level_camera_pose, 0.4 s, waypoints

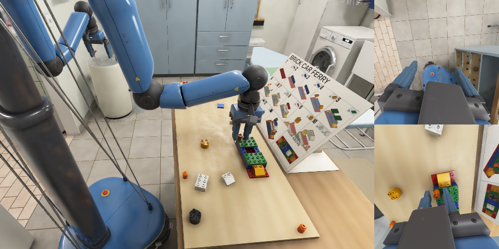R 202 469 548, 0 100 0, 100 0 9, 31. L -461 372 1094, 6 98 20, 98 -2 -18, 94. Base. Camera 531, 1 61 79, 100 -2 0
R551617387500600500600500509031 L385593524506598520598498482094 B500500500

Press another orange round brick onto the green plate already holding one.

R552611395500600500599500510031
